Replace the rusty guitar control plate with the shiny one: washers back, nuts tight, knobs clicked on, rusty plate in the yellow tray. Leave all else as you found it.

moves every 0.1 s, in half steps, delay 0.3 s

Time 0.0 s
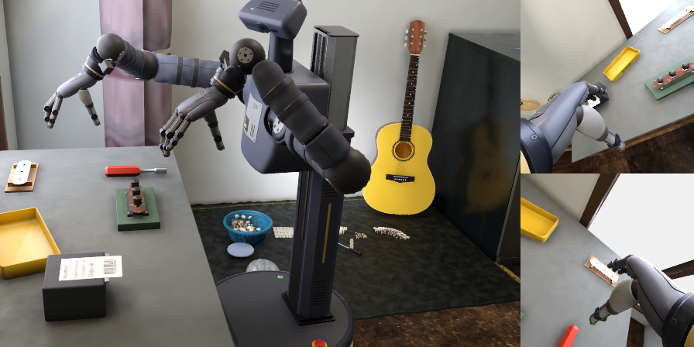C523 R384640643500600500404500471096t515488623i521606624m504606625r487607622l472604602e416621726 L471620560500600500596500529096t515512623i521394624m504394625r487393622l472396602e552624547

hold
R500494500 L500494500
R500482500e500482500 L500482500e500484500
R501466502e500466500 L501468502e497470499
R501454502e500458500 L501456502e501454502
R501454502e501458497 L501452502e504448502
R500456500e501458497 L500454500e504452502
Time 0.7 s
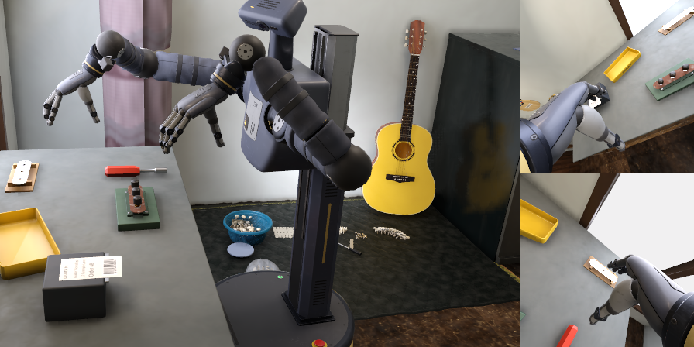C523 R384636643500600500404500471096t515488623i521606624m504606625r487607622l472604602e416617725 L471616560500600500596500529096t515512623i521394624m504394625r487393622l472396602e552619547

R500462500e500462500 L500462500e501460502
R500466500e500466500 L500466500e500466500
R500468500e500468500 L500468500e499470498
R500466500e500464500 L500464500e499466498
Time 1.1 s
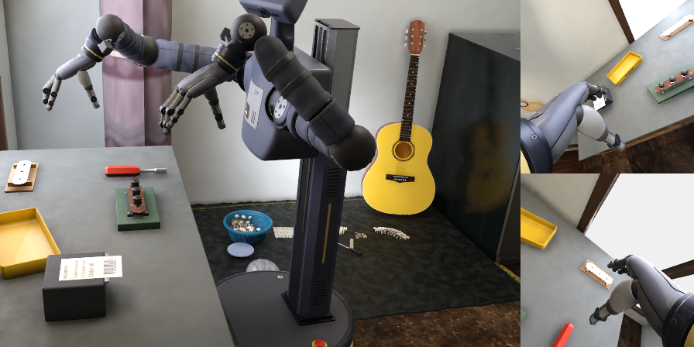C523 R384626643500600500404500471096t515488623i521606624m504606625r487607622l472604602e416608725 L471606560500600500596500529096t515512623i521394624m504394625r487393622l472396602e553609547

R500466500e498462501 L500464500e496468498
R500474500e499470503 L500474500e493480497
hold
L498500501
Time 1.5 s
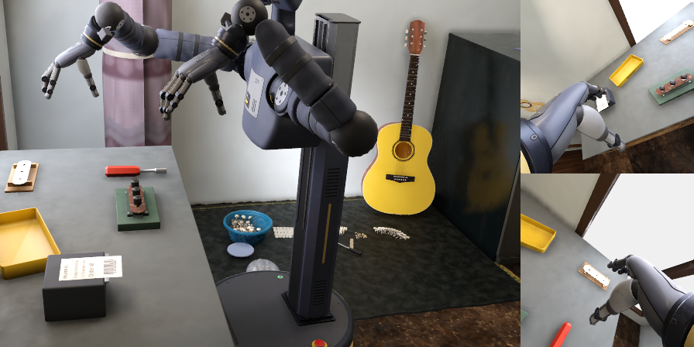C523 R384620643500600500404500471096t515488623i521606624m504606625r487607622l472604602e416602725 L471599560500600500596500529096t515512623i521394624m504394625r487393622l472396602e553603547

hold
hold
hold
R501498502 B500500501
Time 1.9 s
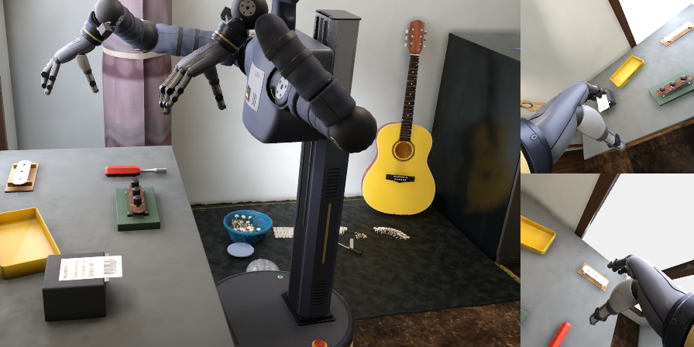C523 R384618643500600500404500471096t515488623i521606624m504606625r487607622l472604602e416598725 L471597560500600500596500529096t515512623i521394624m504394625r487393622l472396602e552601547

B500500507
B500500517
B500500529
R502498496 L503500498 B500500539
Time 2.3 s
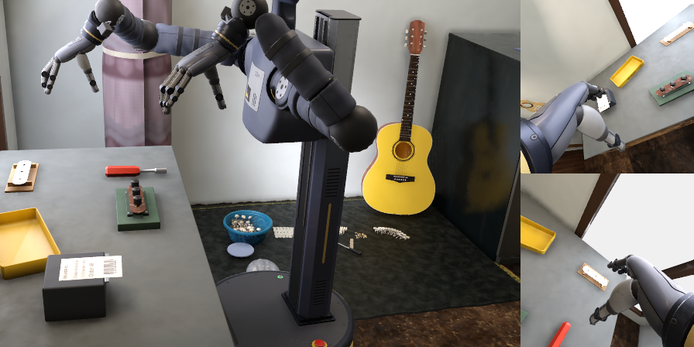C523 R384617643500600500404500471096t515488623i521606624m504606625r487607622l472604602e416598725 L471597560500600500596500529096t515512623i521394624m504394625r487393622l472396602e552600547

B500500549
L503500498 B500500557
R502500499 B500500563
L503498501 B500500568
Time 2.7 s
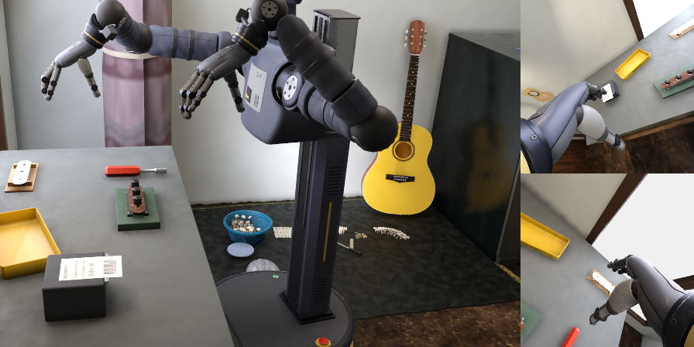C523 R389617628500600500408500462096t515488623i521606624m504606625r487607622l472604602e413598716 L484597555500600500592500538096t515512623i521394624m504394625r487393622l472396602e563600549

B500500573
B500500576
B500500577
B500500576
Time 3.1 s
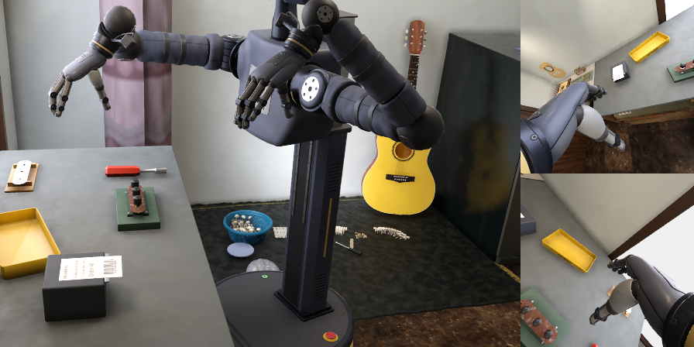C523 R406617597500600500419500441096t515488623i521606624m504606625r487607622l472604602e409598686 L515597547500600500581500558096t515512623i521394624m504394625r487393622l472396602e596601561

B500500574
B500500570
B500500564
B500500557
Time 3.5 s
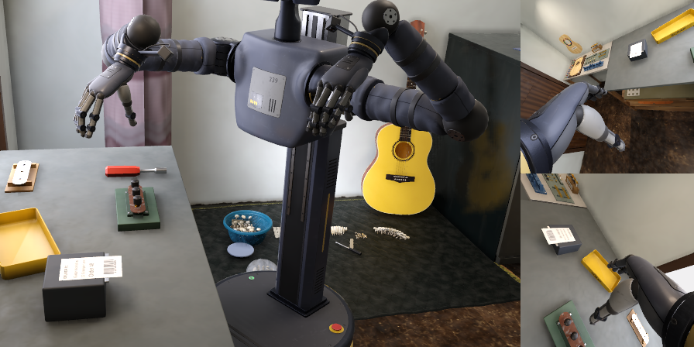C523 R430618570500600500435500424096t515488623i521606624m504606625r487607622l472604602e413598657 L548597547500600500565500576096t515512623i521394624m504394625r487393622l472396602e623601580

B500500548
B500500539
B500500529
R497500502 L496500500 B500500519
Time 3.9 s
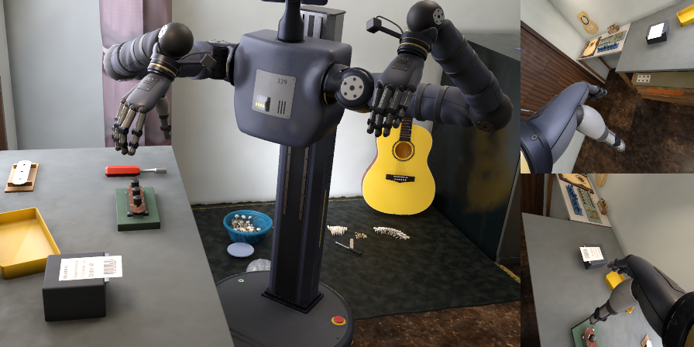C523 R450617555500600500448500414096t515488623i521606624m504606625r487607622l472604602e418598640 L571597552500600500552500585096t515512623i521394624m504394625r487393622l472396602e637601594

B500500508
R497500502
hold
hold
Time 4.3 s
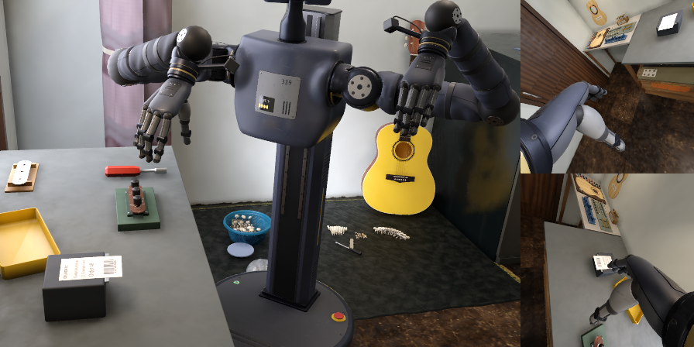C523 R461617550500600500455500411096t515488623i521606624m504606625r487607622l472604602e423598629 L581597556500600500545500589096t515512623i521394624m504394625r487393622l472396602e646601605

R500500500 L500500500
hold
hold
Rm500499500
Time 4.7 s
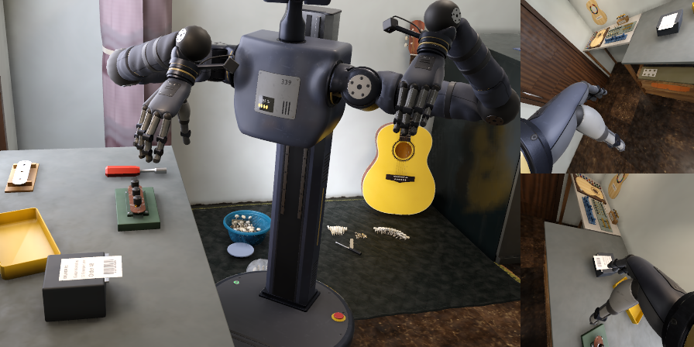C523 R461617550500600500455500411096t515488623i521606624m504606625r487607622l472604602e422598630 L580597556500600500545500589096t515512623i521394624m504394625r487393622l472396602e646601605

Ri498500500m500488501r500494501l500499500
Ri496500500m500457488r500467498l502482507
Ri495500500m502442464r502438474l505451500
Rm502455454r502444453l507437475
Ri498500500m502479464r503468451l505454452
Rr502492471l503482460
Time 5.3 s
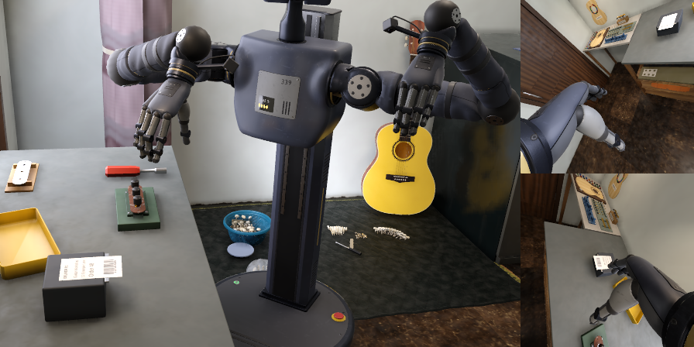C523 R460618550500600500455500411089t515488623i518605624m504577621r487586622l473594607e422598630 L580597555500600500545500589096t515512623i521394624m504394625r487393622l472396602e646601605

Rm500498493r500499490l501500479
Rm500499496l501500496
R496502509500496500500t500507501i499493501r500501496l500501497
R488508526500490500500t500512501i499489501
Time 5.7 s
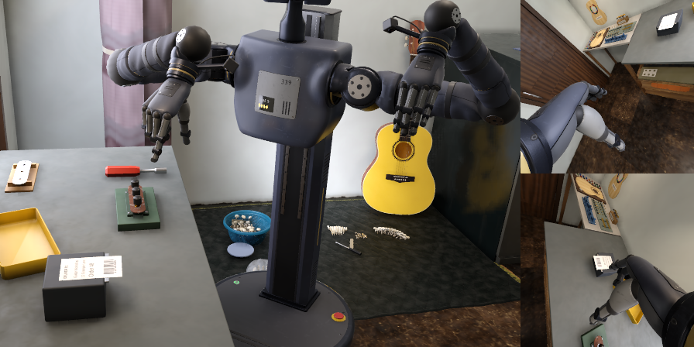C523 R460617550500600500455500411072t515488623i516605624m506544578r490540571l478538564e422598630 L580597556500600500545500589096t515512623i521394624m504394625r487393622l472396602e646601605

R475518546500478500500t500513501i500488501l500501498
R464526570500466500500t500513500i500487500r500500499
R455532587500456500500t500513500i500487500
R454534593502450499500t500513500i500487500
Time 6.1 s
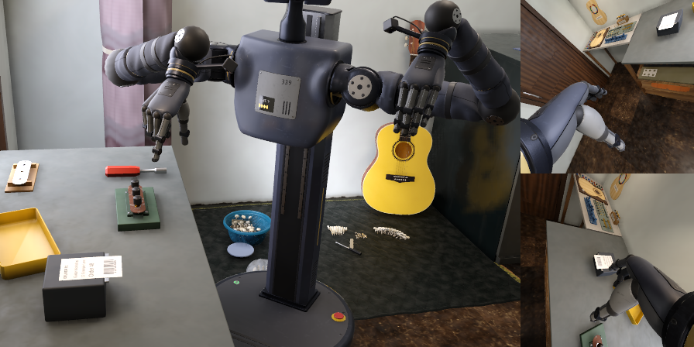C523 R459619554500600500461500408058t515497624i515596625m506543575r490540567l478539560e416601635 L581597555500600500545500589096t515512623i521394624m504394625r487393622l472396602e646601605

R454534593502446499500t500513500i500487500
R456534591502444499500t500511500i500489500
R454534593502442499500t500509500i500495500e451528621
R454534593502442499500t500501500i500496500
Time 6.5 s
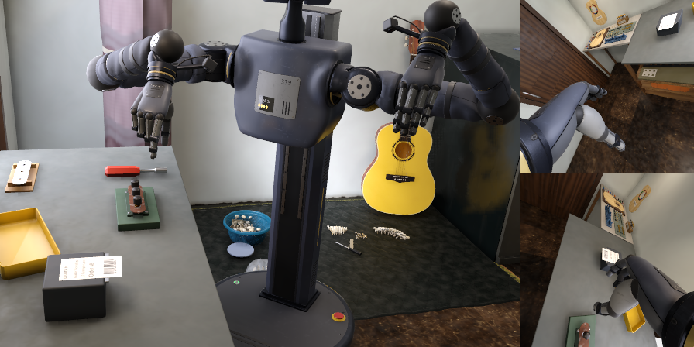C523 R449626573500600500494500400035t515512624i515581625m506543575r490540566l479539560e400611656 L580597556500600500545500589096t515512623i521394624m504394625r487393622l472396602e646601605

R454534593501442497500t500502500
R453534591501442497500i500496500m500501499
R454538588500442500500t501511498i501488498m500500498r500500498l500500498
R458548583500444500500t500503500i500497500m500501500r500500499l501500500
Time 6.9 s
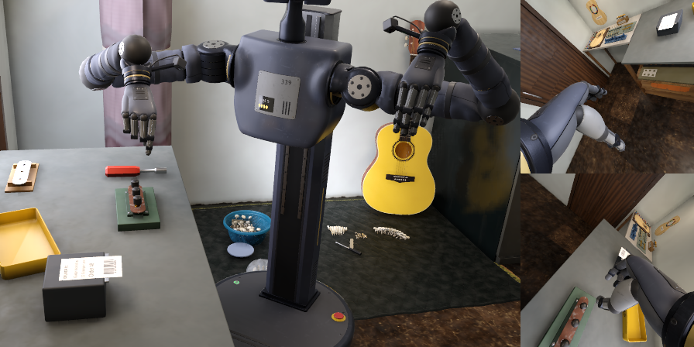C523 R439634593499600500537500407023t515520624i515573625m506543575r490540566l479539560e392616682 L580597556500600500545500589096t515512623i521394624m504394625r487393622l472396602e646601605

R465564569502448499500t500499500i500502500m500500501r500499500l500500501
R474584549502452499500i499506501r500500501l500500501
R485586528502458499500
R493568511502470499500
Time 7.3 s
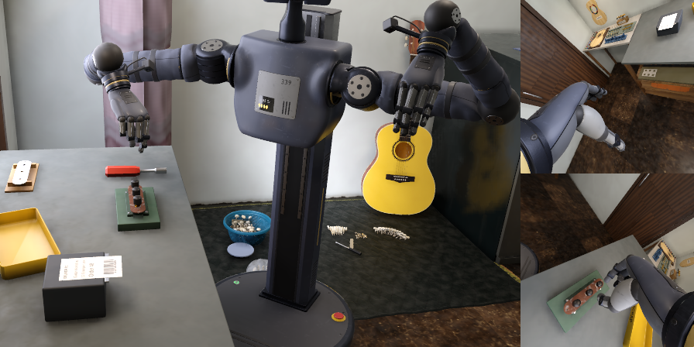C523 R430643612500600499572500431014t516526624i516566625m506543573r490540565l479539559e391618701 L580597556500600500545500589096t515512623i521394624m504394625r487393622l472396602e646601605

R499542503501482502500
R498518501
R498504501
hold
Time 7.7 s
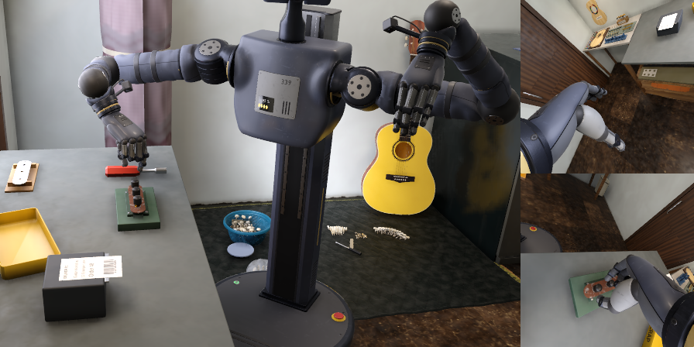C523 R427660618501600500588500453020t515522624i515571625m506543574r490540566l479539560e392622702 L580597555500600500545500589096t515512623i521394624m504394625r487393622l472396602e646601605

R500500500
hold
hold
hold
R507494493
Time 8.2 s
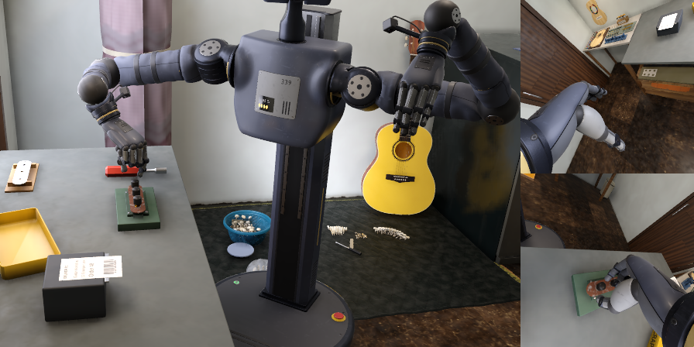C523 R427661618500600500589501455020t515522624i515571625m506543574r490540566l479539560e392623702 L580597556500600500545500589096t515512623i521394624m504394625r487393622l472396602e646601605

R513490487
R514500489
R509514492
R505514497
hold
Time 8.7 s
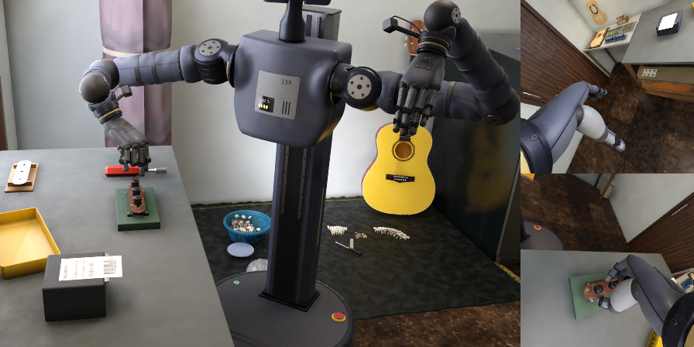C523 R429660616500600500589500455020t515522624i515571625m506543574r490540566l479539560e392623701 L580597556500600500545500589096t515512623i521394624m504394625r487393622l472396602e646601605

R502500499
hold
hold
hold
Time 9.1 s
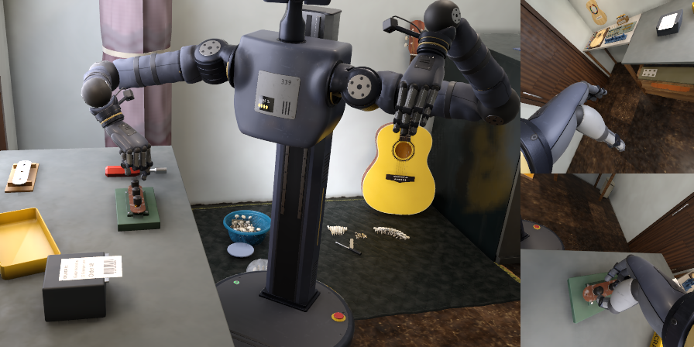C523 R430662615500600500589501454020t515522624i515571625m506543574r490540566l479539560e392624699 L580597556500600500545500589096t515512623i521394624m504394625r487393622l472396602e646601605

hold
R498514501500498500500
R498528501e500500504
R500528500
R500520500
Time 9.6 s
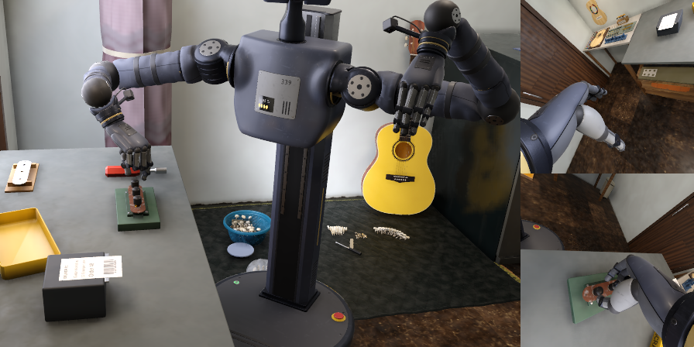C523 R430663615499600500589501455020t515522624i515571625m506543574r490540566l479539560e392625699 L580597556500600500545500589096t515512623i521394624m504394625r487393622l472396602e646601605

R500512500
hold
hold
Rt500504500i500496500
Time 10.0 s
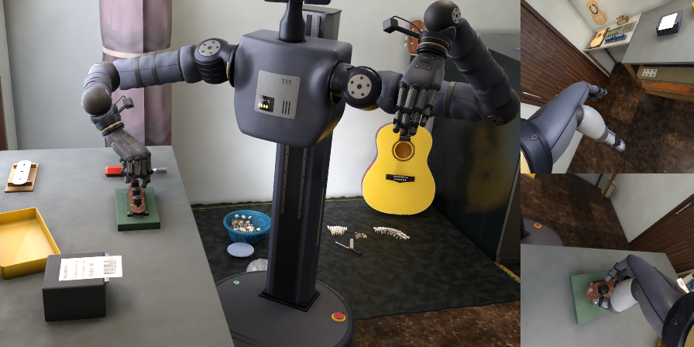C523 R430668615500600500589501455020t515522624i515571625m506543574r490540566l479539560e392625700 L580597556500600500545500589096t515512623i521394624m504394625r487393622l472396602e646601605

Rt500505500i500495500
Rt500505500i500495500
Rt500504500i500495500
Rt500504500i500495500
Rt499499500i500495500
Ri500494500
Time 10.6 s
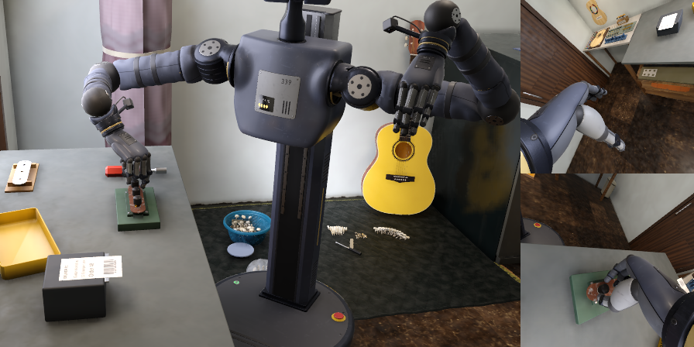C523 R430668615500600500589501455014t515526624i515567626m506543574r490540566l479539560e392625700 L580597556500600500545500589096t515512623i521394624m504394625r487393622l472396602e646601605

Rt500498500i501494500
Ri501494500
Rt501509498i502491497
Rt502523493i504479490m500500497r500500497l500500498
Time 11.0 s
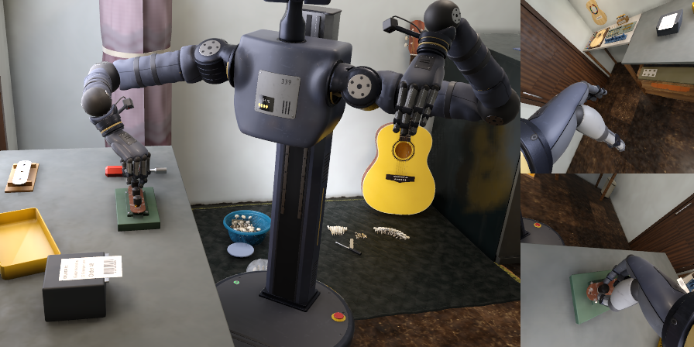C523 R430668615500600500589501455011t515526624i515561626m506543574r490540566l479539560e392625700 L580597556500600500545500589096t515512623i521394624m504394625r487393622l472396602e646601605

Rt502527491i504475488l501500497
R499498503t502527491i502474487m500500497r500500497
R501494502t504528490i499474486m500500497r500500497l501501497
R500488500t506531487i503469482m500500497r500500497
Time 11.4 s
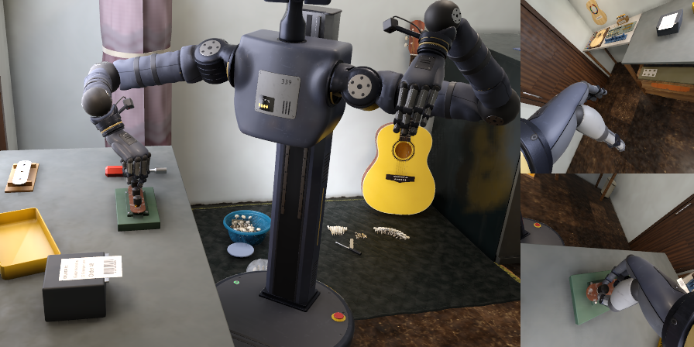C523 R430668615499600500589501455006t515529624i522556625m506543573r490540565l478539559e392625700 L580597555500600500545500589096t515512623i521394624m504394625r487393622l472396602e646601605

R498482497t508535484i506466479m500500497r500500497l500500498
R498478497t509539481i508463476m500500497r500500497l500500498
R498472497t508541479i508462475m500500497l500500498
R500478500t507542478m500500497r500501497l500501498
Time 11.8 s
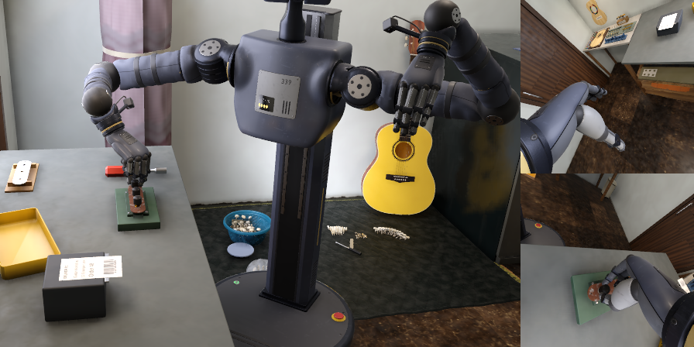C523 R430668616499600501590501456005t513530624i517557625m506544569r490540561l479540555e392625700 L580597556500600500545500589096t515512623i521394624m504394625r487393622l472396602e646601605

R500480500m500500497l500501498
R500482500
R500488500m500501498r499501499l500501499
hold
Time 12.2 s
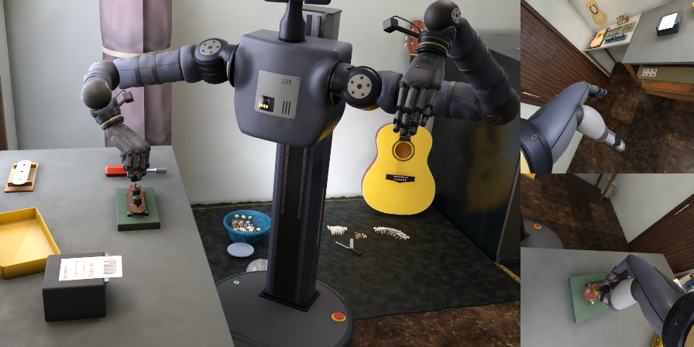C523 R430663615499600500589501455005t515530624i516556625m506544566r490540558l479540553e392624700 L580597556500600500545500589096t515512623i521394624m504394625r487393622l472396602e646601605

hold
Rm500501499r500502499
R501500497t507538481i508465478l500500499
R496496482t505531486i506471484
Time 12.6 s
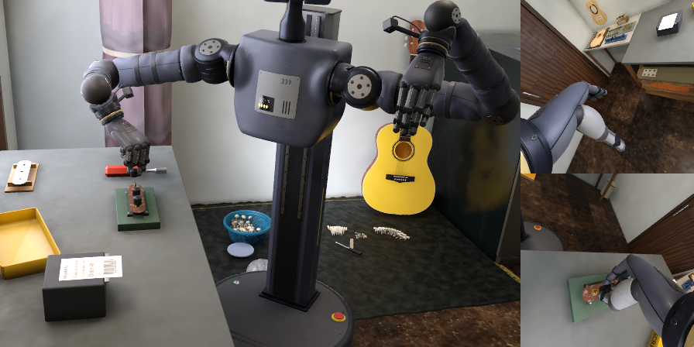C523 R430660615500600500589501455006t515530624i516556625m506545564r490542557l478542551e392623699 L580597556500600500545500589096t515512623i521394624m504394625r487393622l472396602e646601605

R489492460t505527489i505476488
R482494431t504523491i504479490
R476498409t503521493i503482492
R473500397500498500500t502519494i503483493
R473500397t501518495i503484494e522500399
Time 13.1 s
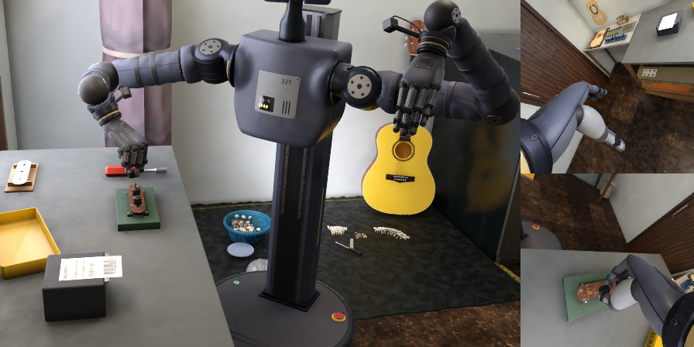C523 R429659611500600500589500455007t516529624i516556625m506546563r490543556l478542551e392624694 L580597556500600500545500589096t515512623i521394624m504394625r487393622l472396602e646601605

R473502397t501517495i503485494e527492400
R474508398t501517495i502486495e535494405
R478536412t501516495e538502417
R481564432e538514436
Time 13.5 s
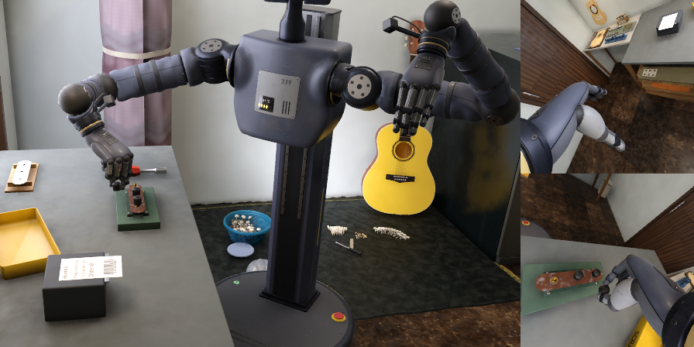C523 R422659586500600501590500456008t516529624i516557625m506546563r490543556l478541551e397626667 L580597555500600500545500589096t515512623i521394624m504394625r487393622l472396602e646601605

R487576461t501515496e529524463
R494572483t501514496e516524485
R498552497
R500528500i502486495
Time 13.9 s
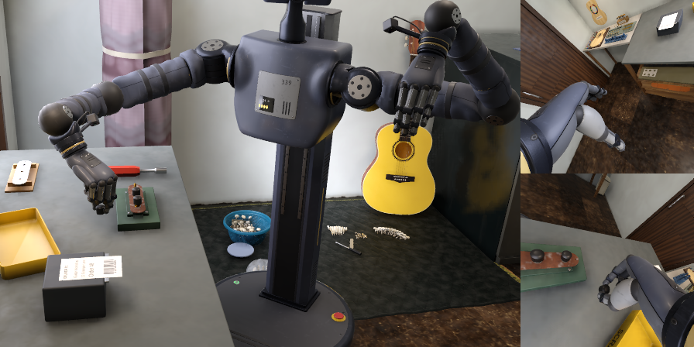C523 R418667570500600501590500456007t516529624i516557625m506546563r490543556l478541551e404627654 L580597555500600500545500589096t515512623i521394624m504394625r487393622l472396602e646601605

R498516501
R500510500
hold
hold
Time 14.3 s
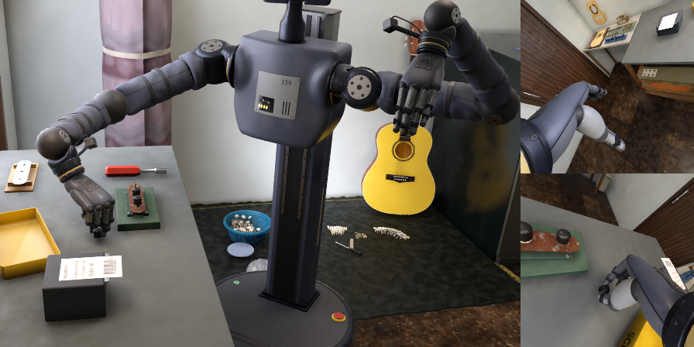C523 R417678568500600500590500456008t516529624i516557625m506546563r490543556l478541551e406631652 L580597556500600500545500589096t515512623i521394624m504394625r487393622l472396602e646601605

Rt500511497i502489496
Rt500504499i501496499
Rt500499500i500501500
Rt500498500i499502500
